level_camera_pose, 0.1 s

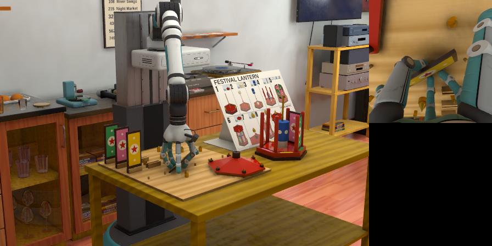R -25 580 1753, 0 100 0, -96 0 29, 34, tips 0 -22 147, 113 -36 129, 16 22 147, -15 21 147, -113 -36 130. Base. Camera 605, 0 24 97, 100 0 0
R494645688500600500404500529034t500500500i500500500m500500500r500500500l500500500 B500500500

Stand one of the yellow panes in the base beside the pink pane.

R493645688500600499404501529034t500505500m501502500r499501499l499500500
